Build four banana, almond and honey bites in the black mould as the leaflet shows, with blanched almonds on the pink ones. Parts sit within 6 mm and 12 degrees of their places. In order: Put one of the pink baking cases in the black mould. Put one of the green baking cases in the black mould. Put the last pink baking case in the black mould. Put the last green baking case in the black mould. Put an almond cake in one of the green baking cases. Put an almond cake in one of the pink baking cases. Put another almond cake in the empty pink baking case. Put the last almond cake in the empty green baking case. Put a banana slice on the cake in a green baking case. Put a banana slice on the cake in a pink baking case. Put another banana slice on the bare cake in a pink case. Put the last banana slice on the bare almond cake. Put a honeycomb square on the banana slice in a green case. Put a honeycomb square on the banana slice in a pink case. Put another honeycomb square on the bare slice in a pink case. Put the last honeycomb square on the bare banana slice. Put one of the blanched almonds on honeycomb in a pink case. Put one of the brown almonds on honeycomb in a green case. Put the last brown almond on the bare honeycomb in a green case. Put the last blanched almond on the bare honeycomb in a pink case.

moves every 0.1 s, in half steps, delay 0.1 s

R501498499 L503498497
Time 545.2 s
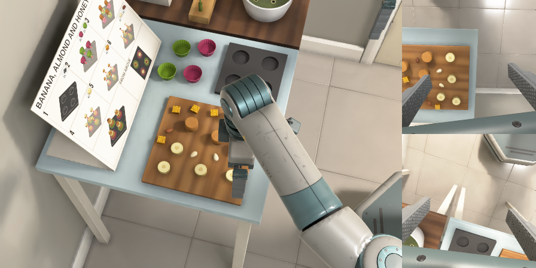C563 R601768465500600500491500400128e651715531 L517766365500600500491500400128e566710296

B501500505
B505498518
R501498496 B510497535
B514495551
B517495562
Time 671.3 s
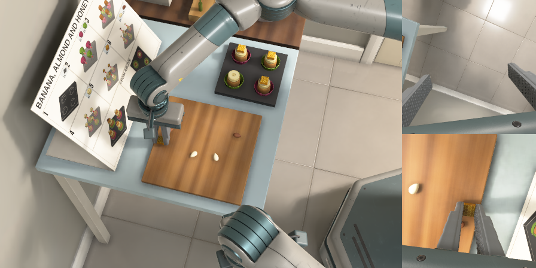C563 R470823408500600500402500521019e540734454 L516766308500600500527500404128e586711260

R503442500e504470498
R510434504e506464505
R526432519e512460528
R548440542e526462563
R580458572500502500500e543466603
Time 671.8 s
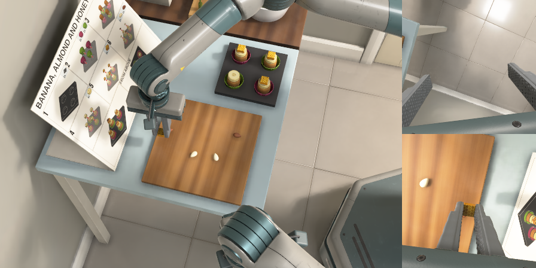C563 R472813409500600500402500521019e541728456 L516766308500600500527500404128e586710260

R606474597500504500500e562474635
R625488615500506500500e577484649
R634496620e590492650
R637502620500506497500
R635506619
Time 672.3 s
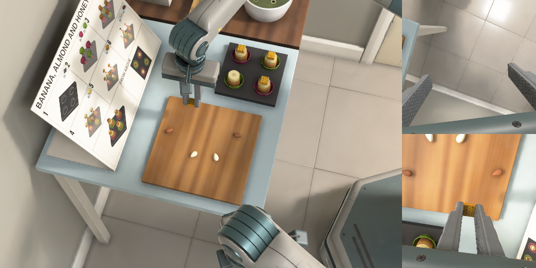C563 R493808430499600500403499523019e554722483 L516765308500600500527500404128e586711260

R630506613500506497500
R618508605
R590506579
R560506550500502497500
R530502523
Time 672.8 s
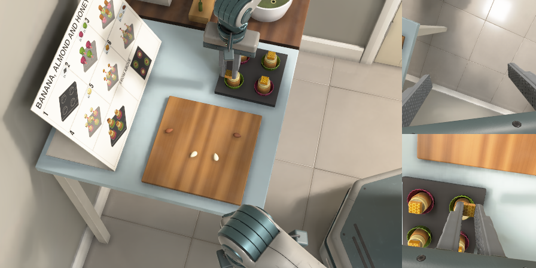C563 R516810451499600500404499526019e576727509 L516765308500600500527500404128e585711260

R513500509
hold
hold
hold
hold
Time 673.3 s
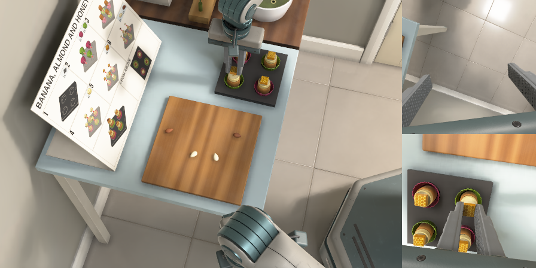C563 R518810453500600500404500527019e579729512 L516766308500600500527500404128e585711260

R503506497
R503512497
R503518497
R503516500
R503512500
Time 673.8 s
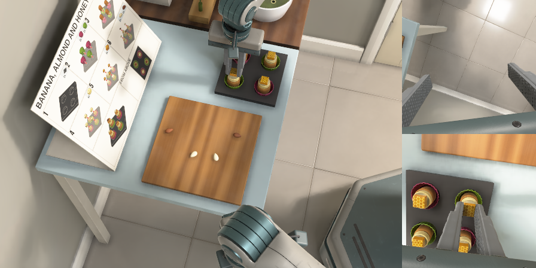C563 R519813453500600500404500527019e579729511 L516766308500600500527500404128e585711260

R503506500
R501502499
R501500499500500500509
hold
hold
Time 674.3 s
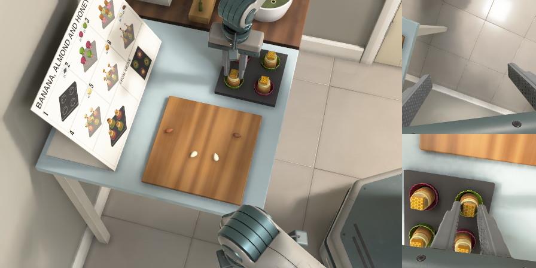C563 R519814453500600500404500527028e579730511 L516766308500600500527500404128e585711260

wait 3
R503482497
R501466490501498501500e494484495
R495450468501492501500e480474481
R489446438500486500500e459464462
R480454402500476500500e433460434
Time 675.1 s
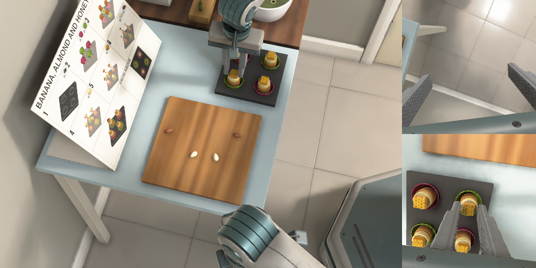C563 R518810451500600500403500526028e578728511 L516765308500600500527500404128e585710260

R472466375500470500500
R468484355500464500500
R468500350500464500500
R468518347500462500500
R470534348499464501500e409496371
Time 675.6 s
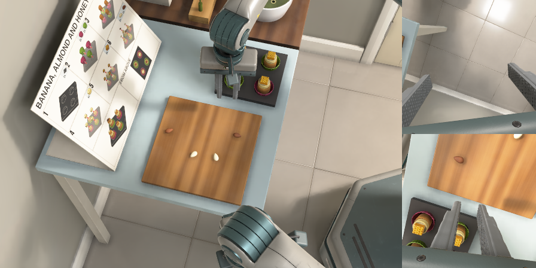C563 R513805428500600500400500506028e563721495 L516766308500600500527500404128e585711260

R470546354499464501500e418510374
R473550368499468501500e430520382
R480546402499476501500e449524408
R487536435499484501500
R495520468
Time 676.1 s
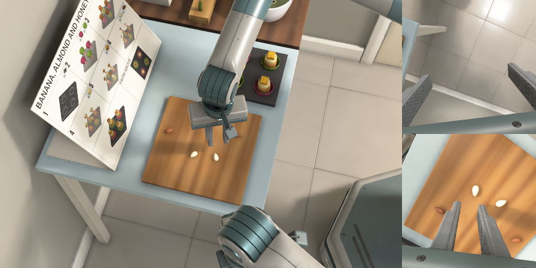C563 R507814400501600501402501482028e547722471 L516766308500600500527500404128e585711260

hold
hold
hold
hold
R503512500500502500500
R503524500
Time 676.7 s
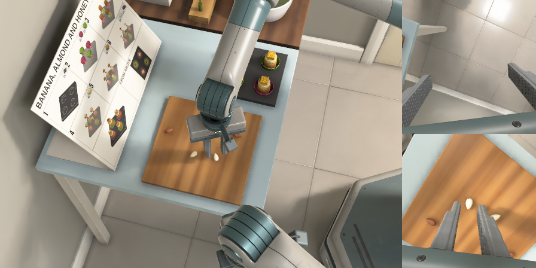C563 R506816396500600500402500478028e545724467 L516766308500600500527500404128e586711260

R503534500500504500500
R503534500
R503528500
R501518499
R501508499
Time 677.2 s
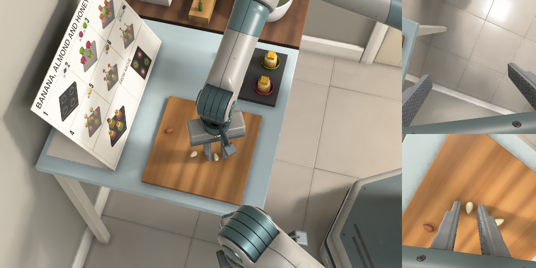C563 R506822396500600500402500480028e545727467 L516766308500600500527500404128e585711260

hold
hold
R503498500499500501482
hold
hold
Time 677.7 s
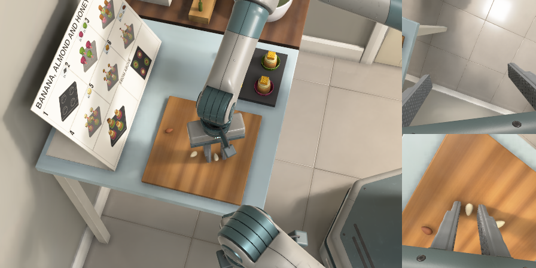C563 R506824395500600500402500480019e544728466 L516766308500600500527500404128e585711260

R501498499500500500497
hold
hold
hold
R504482501
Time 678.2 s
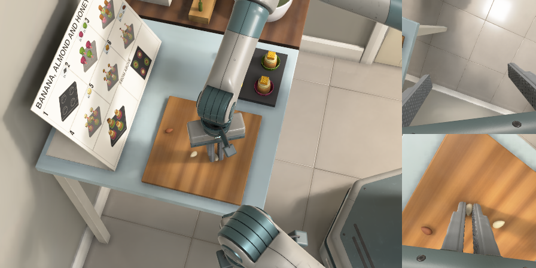C563 R506824395500600500402500480012e545728467 L516766308500600500527500404128e585711260

R506464508501502501500
R511442535501506501500
R518430566500512500500
R528426608500518500500e555466596
R537430639500524500500
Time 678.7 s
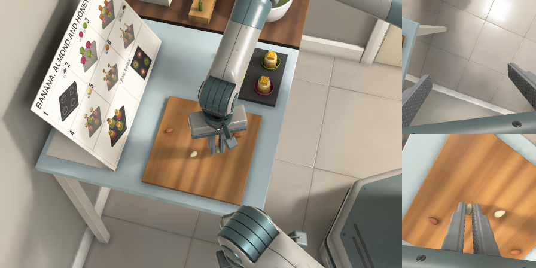C563 R507817400499600500401499483012e547724472 L516766308500600500527500404128e585711260

R542444660501528499500
R545462665501530499500
R545480668500530497500
R545492668501530499500e607530617
R544500670501530499500e610532605
